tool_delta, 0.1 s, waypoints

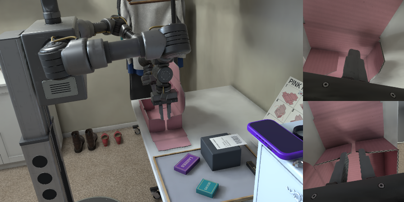R 16 595 1135, 0 100 0, -98 0 -21, 21. L -22 617 1432, 18 89 -42, 97 -9 23, 0. Base. Camera 1491, -3 41 91, 100 8 0

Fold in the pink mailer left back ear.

R501501509501500500503 L525574499484474503500 B500500500
